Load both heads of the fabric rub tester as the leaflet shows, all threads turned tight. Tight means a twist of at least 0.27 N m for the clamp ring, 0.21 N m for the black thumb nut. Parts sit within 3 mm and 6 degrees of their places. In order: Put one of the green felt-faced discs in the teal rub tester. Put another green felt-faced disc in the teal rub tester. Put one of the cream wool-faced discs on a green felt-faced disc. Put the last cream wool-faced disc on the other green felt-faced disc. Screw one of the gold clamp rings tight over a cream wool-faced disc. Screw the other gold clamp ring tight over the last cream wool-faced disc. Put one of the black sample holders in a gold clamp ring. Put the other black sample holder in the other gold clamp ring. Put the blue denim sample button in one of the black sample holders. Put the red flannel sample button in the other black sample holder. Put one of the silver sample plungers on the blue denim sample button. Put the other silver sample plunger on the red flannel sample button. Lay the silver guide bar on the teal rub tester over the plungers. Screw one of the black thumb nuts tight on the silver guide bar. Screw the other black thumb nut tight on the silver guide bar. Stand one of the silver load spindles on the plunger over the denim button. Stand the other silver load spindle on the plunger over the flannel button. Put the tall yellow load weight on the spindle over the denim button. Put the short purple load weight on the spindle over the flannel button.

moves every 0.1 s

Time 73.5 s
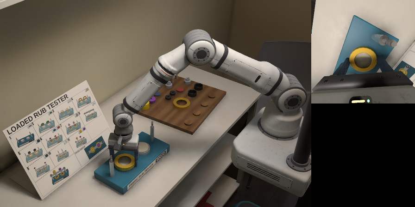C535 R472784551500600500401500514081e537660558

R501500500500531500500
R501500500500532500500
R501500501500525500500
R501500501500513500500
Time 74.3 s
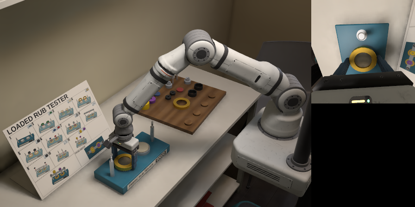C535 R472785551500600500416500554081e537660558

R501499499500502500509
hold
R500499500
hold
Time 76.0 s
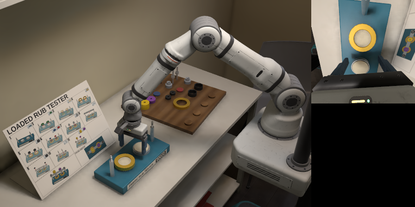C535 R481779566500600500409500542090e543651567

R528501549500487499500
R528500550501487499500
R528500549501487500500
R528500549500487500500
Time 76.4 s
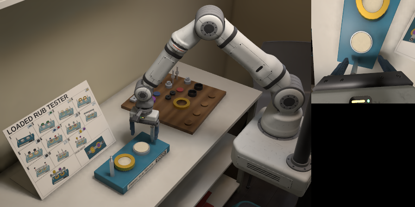C535 R492779587500600500403500524090e547646579

R528501549500486500500
R527501549501486500500
R528500549501487500500
R528500549500487499500
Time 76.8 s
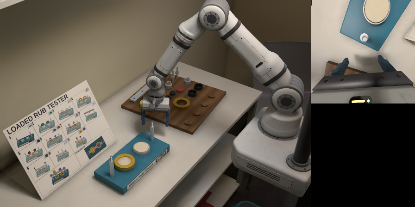C535 R503779607499600500400499505090e552643591

R528500549500487499500
R527500549501487500500
R528500549501487500500
R528500549501486500500
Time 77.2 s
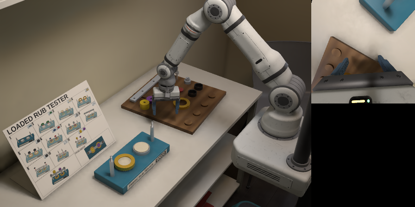C535 R515779627500600500401500486090e559643603

R528501549500486500500
R528501549500487499500
R528501549501487499500
R526501547501487500500
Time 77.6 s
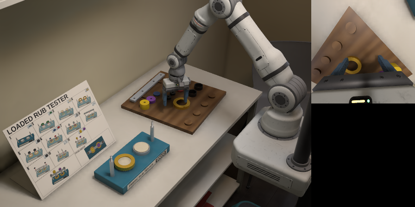C535 R526780648500600500405500468090e565644615

R525502543501488500500
R517509530500492500500
R508515515500496500500
R502512504
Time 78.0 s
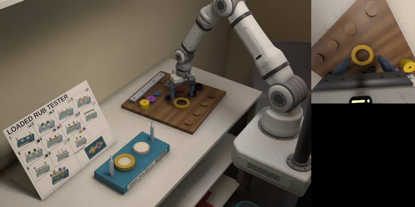C535 R533783661500600499410499456090e569648624

hold
hold
hold
hold
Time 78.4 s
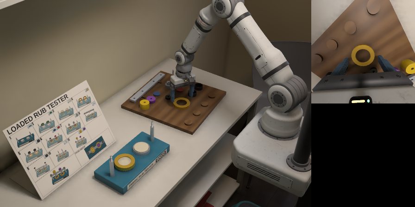C535 R533784661500600500410500456090e569648624

R501509500
R501517500
R501519500
R500513500
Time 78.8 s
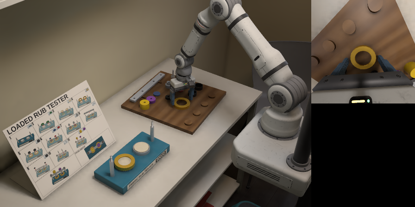C535 R533790661500600500410500456090e567652626

R501507499
R500503500
hold
hold
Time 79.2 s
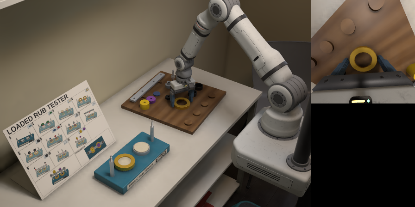C535 R533792661500600500410500456090e566653627

R500500500500500500482
hold
hold
hold
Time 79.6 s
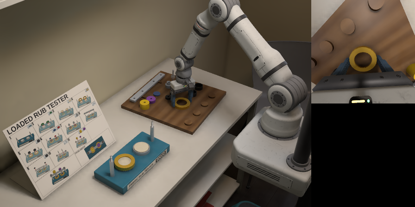C535 R533792661500600500410500456081e566653627

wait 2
R500492498500499500500
R497484494500498500500
R490478481500495500500
R483477467500491500500
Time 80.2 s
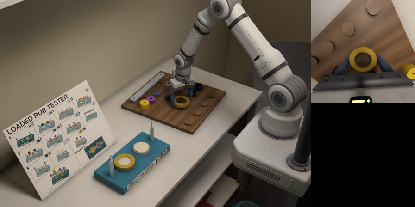C535 R532787658500600500412500453081e567649624

R477476457500488500500
R476476454500487500500
R476476454500487500500
R476476454500487500500
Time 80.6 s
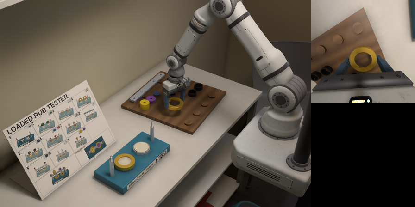C535 R522777640500600500421500438081e564641610

R476476453500487500500
R476475454500487500500
R476475454499487500500
R476476454499486500500
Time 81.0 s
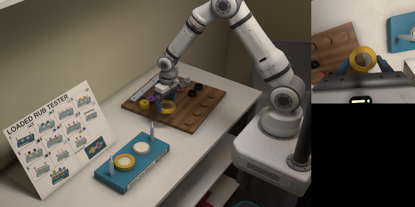C535 R513767620500600500434500425081e564635596

R475476454499486500500
R475476454500487500500
R476476454500487500500
R476476454500487500500
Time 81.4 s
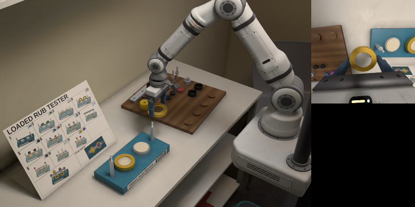C535 R503758601500600501450501413081e564632584

R475476454499487500500
R476478454499487500500
R476485453500487500500
R476497455500488501500
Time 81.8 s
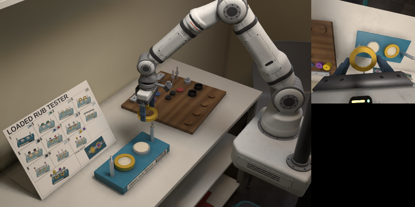C535 R493749582500600500467501406081e563631574

R482521467500491501500
R490542482499494500500
R497553494
R499551499
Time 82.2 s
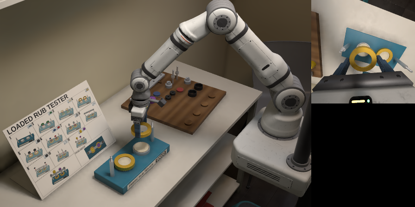C535 R488763572500600500477500403081e553639570

R501541500
R501529500
R501514500
R501504500
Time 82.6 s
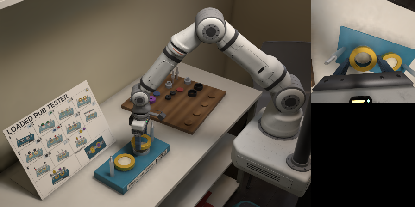C535 R488777572500600500476500403081e546646571

hold
hold
hold
R500507500500500500504
R500515500
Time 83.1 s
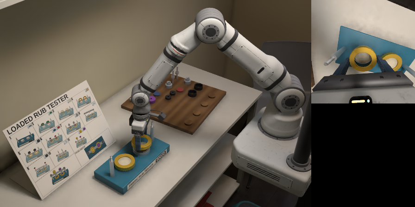C535 R488778572500600500476500403081e546647571

R500516500
R500510500
R501505500
R500503500500504501500
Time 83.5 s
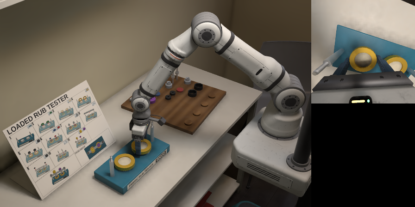C535 R488783573500600500476500403082e543650571

R500501500500523500500
R500501500500544500500
R500501500500556500500
R500501500500559500500
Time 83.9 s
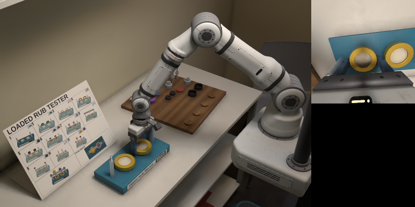C535 R488783572500600500432500427081e543650571

R500501501500559500500
R500501501500559500500
R501501501500559501500
R501501501500559501500
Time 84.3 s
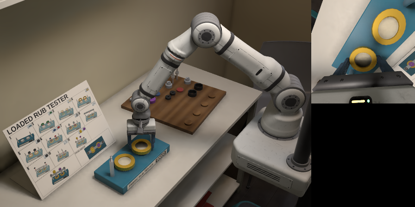C535 R488783572500600500400500502081e543650571

R501501501500559501500
R501500501499559500500
R501500501499559500500
R501500501500559500500
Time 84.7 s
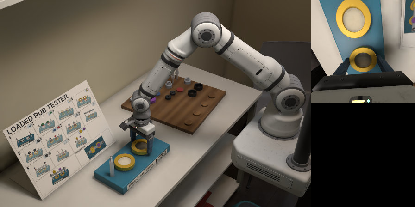C535 R488783573499600500434500575081e543650571

R501500500500558500500
R501500500500558500500
R501500500499559500500
R502500500499559500500
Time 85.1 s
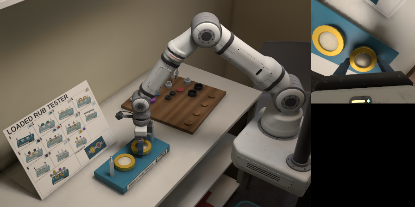C535 R488783573500600501511500599081e543650571

R501500500499559500500
R501500500499558500500
R501500500499558500500
R501500499499559501500
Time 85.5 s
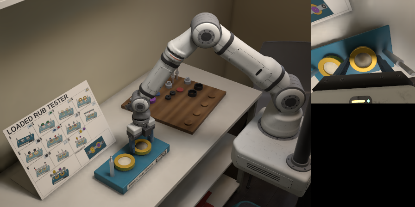C535 R488783573500600501581499559081e543651571

R501500499499559501500
R501500499499559501500
R501500499499559501500
R501500499500559501500
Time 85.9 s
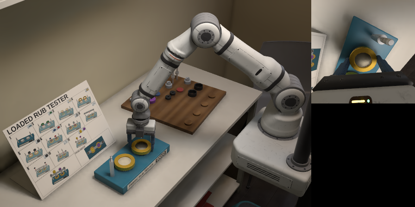C535 R488784573501600500598499479081e543651571

R501500499500558501500
R500500499500558501500
R500500500500559501500
R500500500500555501500
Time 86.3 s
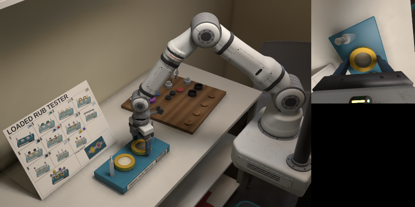C535 R488784573501600500559499420081e543651571

R500500500500536501500
hold
hold
hold
R500500500501500500510
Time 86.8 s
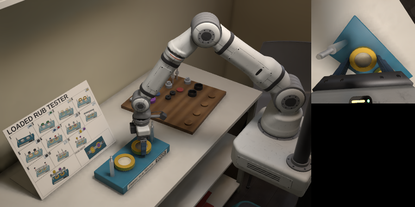C535 R488784573500600499521499402081e543650571

R500500500501500500507
hold
hold
R501500500500488500500
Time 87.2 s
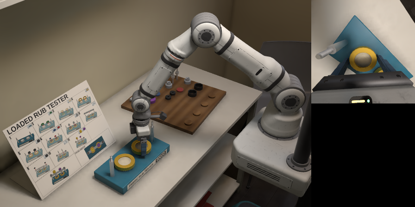C535 R488784573500600500521500402088e543650571

R501500500500466500500
R500500500500449500500
R500500500500443500500
R500500500501442500500
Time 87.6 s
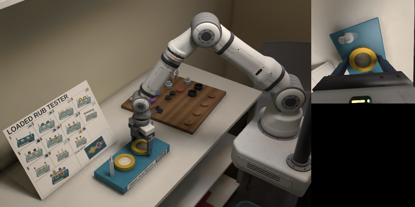C535 R488784573500600500574500432088e543651571

R500500500501442500500
R500499500500442499500
R500499500500442499500
R500500500500442500500
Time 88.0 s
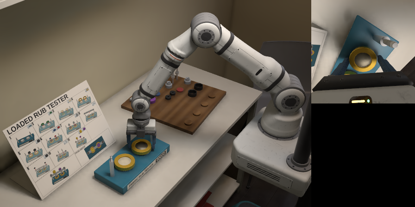C535 R488784573500600500600500508088e543651571

R500500499500442500500
R500500500500443500500
R500500500500443500500
R501500500501442500500
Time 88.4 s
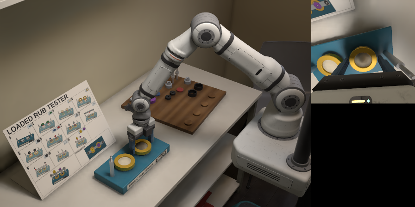C535 R488784573500600500562500578088e543651571

R501499500501442500500
R500499500500442500500
R500500500500442500500
R500500500501442500500
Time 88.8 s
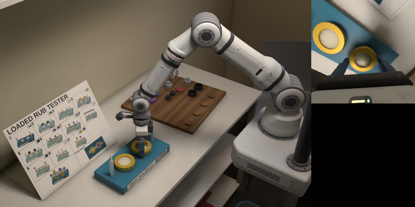C535 R488784573500600500485500599088e543650571

R500500500501442500500
R500499500500442499500
R500500500500443499500
R500500500500443500500
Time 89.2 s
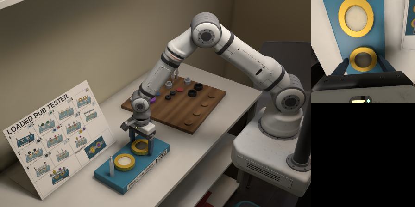C535 R488784573500600500417500556088e543651571

R500500500500442500500
R500499500501442500500
R500499500501442500500
R500500500500442500500
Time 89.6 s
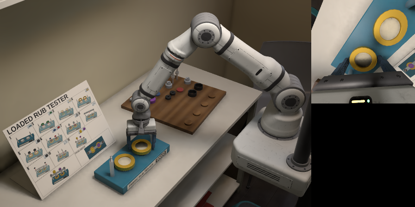C535 R488784573500600500403500477088e543651571

R500500500500442500500
R500500500500442500500
R500499500500442500500
R501499500500455500500
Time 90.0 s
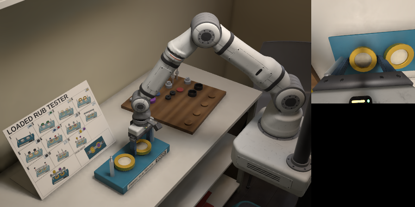C535 R488784573500600500451500413088e543651571

R500500500500477500500
R500500500500493500500
R500500500
R500500500500500500487
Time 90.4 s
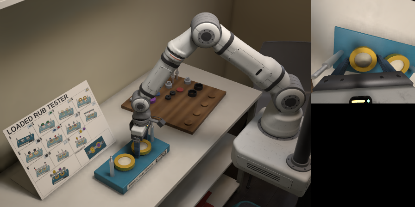C535 R488784573500600500470500405088e543650571

hold
hold
hold
hold
hold
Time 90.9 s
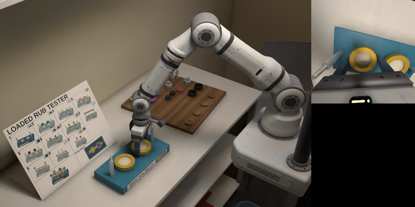C535 R488784573500600500470500405082e543651571

R501499500500513500493
R501499500500535500504
R501499500500552500500
R501500500500557500500
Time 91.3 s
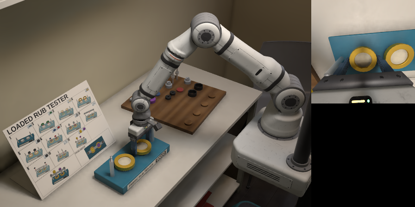C535 R488784573500600500442500419082e543651571

R501500500500558500500
R501499500500558501500
R501500500500559501500
R501500500499559501500
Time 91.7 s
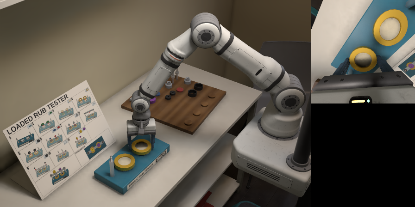C535 R488784573500600501400500498082e543651571

R501500500499558501500
R501499500500558501500
R501499500500558500500
R501500500500559500500
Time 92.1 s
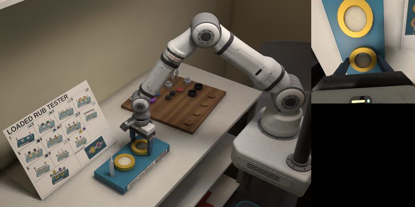C535 R488784573500600500431500572082e543651571

R501500500500559500500
R501500500500558500500
R501500500500558500500
R501500500500558500500
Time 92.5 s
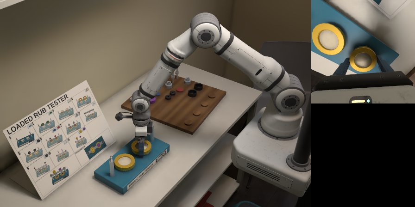C535 R488784573500600500507500600082e543651571

R501500500500559500500
R501500500500559500500
R501500500500558501500
R501500500499558501500
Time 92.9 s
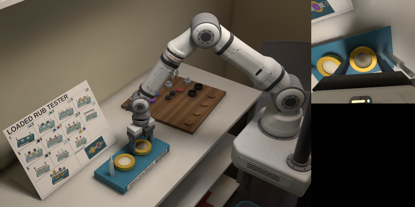C535 R488784573500600500572500570082e543651571

R501500500499558501500
R501499500499559500500
R501499500500559501500
R501499500500558501500
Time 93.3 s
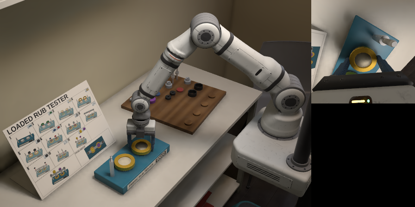C535 R488784573500600500599500484082e543651571

R501499500500558501500
R501499500500558501500
R501499500500559501500
R501499500500559501500
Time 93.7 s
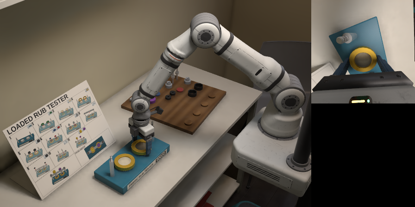C535 R488784573500600500555500416082e543651571

R501499500500546500500
R501499500500524500500
hold
hold
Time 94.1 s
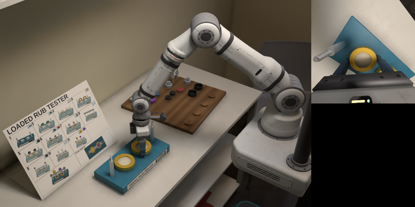C535 R488784573500600500516500401082e543651571

hold
R501499500500500500510
R501499500500500500507
hold
hold
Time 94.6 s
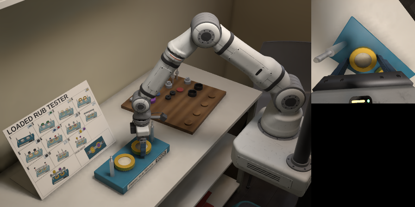C535 R488784573500600500515500401089e543651571

hold
hold
R500500500500487500500
R500500500500465500500
R500500500500449500500
